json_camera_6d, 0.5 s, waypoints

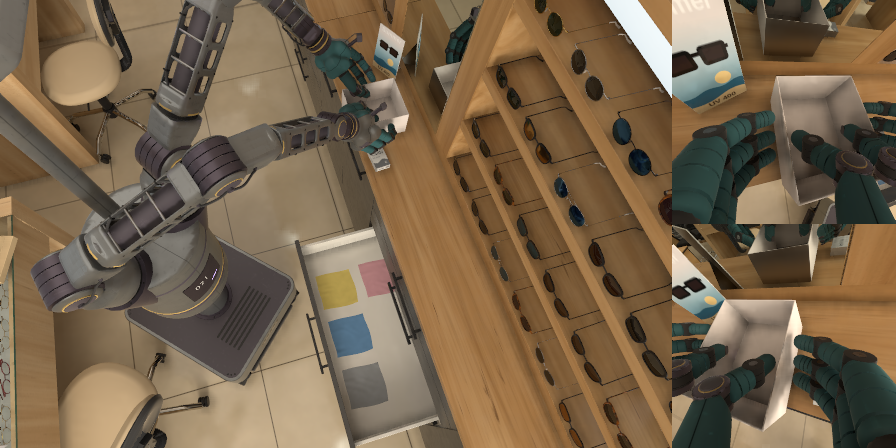R 148 -350 1614, 47 -19 86, 48 87 -7, 30, tips 0 -29 232, 37 29 234, 0 29 234, -37 29 234. L 101 -505 1670, 62 38 68, 10 82 -56, 25, tips 0 27 232, 37 -27 234, 0 -27 234, -37 -27 234. Camera 1883, 0 -38 -93
{"right": {"position": [0.148, -0.350, 1.614], "rotation": [0.737, -0.446, -0.507, 0.481, 0.874, -0.069], "gripper": 0.030, "thumb": [0.000, -0.029, 0.232], "index": [0.037, 0.029, 0.234], "middle": [0.000, 0.029, 0.234], "ring": [-0.037, 0.029, 0.234]}, "left": {"position": [0.101, -0.505, 1.670], "rotation": [0.775, -0.416, -0.476, 0.100, 0.824, -0.557], "gripper": 0.025, "thumb": [0.000, 0.027, 0.232], "index": [0.037, -0.027, 0.234], "middle": [0.000, -0.027, 0.234], "ring": [-0.037, -0.027, 0.234]}}

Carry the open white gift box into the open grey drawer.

{"right": {"position": [0.159, -0.347, 1.630], "rotation": [0.733, -0.443, -0.517, 0.481, 0.874, -0.067], "gripper": 0.016, "thumb": [0.000, -0.022, 0.232], "index": [0.037, 0.021, 0.234], "middle": [0.000, 0.021, 0.234], "ring": [-0.037, 0.021, 0.235]}, "left": {"position": [0.112, -0.502, 1.686], "rotation": [0.772, -0.419, -0.479, 0.106, 0.827, -0.552], "gripper": 0.010, "thumb": [0.000, 0.018, 0.232], "index": [0.037, -0.020, 0.234], "middle": [0.000, -0.019, 0.234], "ring": [-0.037, -0.019, 0.234]}}
